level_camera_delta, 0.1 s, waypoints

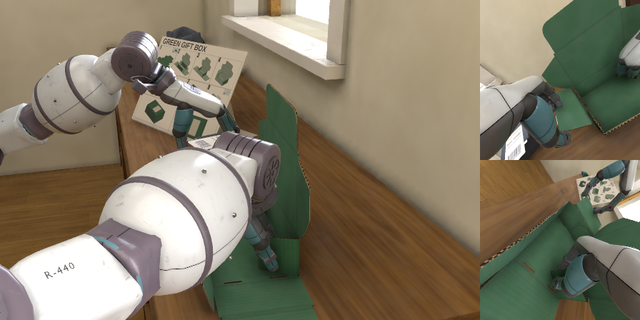R 49 504 774, 39 92 -1, -20 10 97, 0, tips 24 46 153, 29 67 155, 6 60 151. L -73 406 1028, 9 100 2, -98 9 -17, 58, tips 22 -18 153, 30 -98 154, 4 -95 154. Base. Camera 535, 0 38 93, 100 1 0

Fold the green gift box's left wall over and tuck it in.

R497505502500499501501t501529488i500476489m500498499 L501504495499502501502t500500500i500500500m504495502 B500500500
